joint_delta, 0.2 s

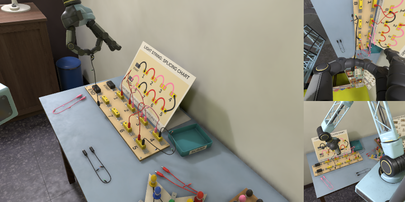R joints 20 35 42 124 -55 59 94, 551 18 354, -6 -42 -90, 85 -49 17, 0, tips 0 -10 158, 30 95 176, 0 7 162, -30 103 174. Torso joints 707. Base. Camera -15 -559 751, 70 36 -61, 52 -85 9

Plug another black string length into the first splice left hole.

R502482534483523568349500t500516488i500500500m500472477r500505497
